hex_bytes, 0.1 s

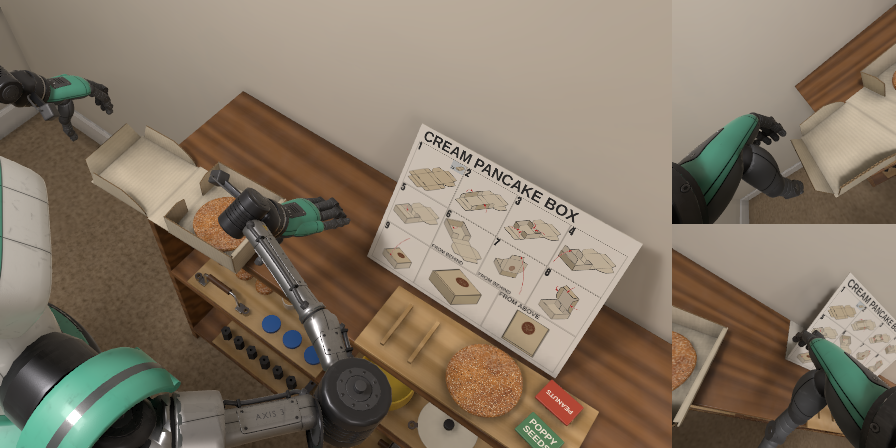R -71 1055 694, 0 100 1, 76 0 65, 96, tips 15 -37 107, 21 130 107, 4 131 108, -12 131 104, -31 125 83. L -504 1049 979, 5 100 6, -63 8 -77, 74, tips 15 -2 125, 21 -91 125, 4 -91 125, -13 -92 122, -28 -94 108. Base. Camera 1948, 0 82 57, 100 0 0

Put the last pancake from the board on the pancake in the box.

6DF86381A8047FC87F0008008008008008008008008008008008008008008008008008008008008008003A4800800800800800800800800800800800800800800800800800800
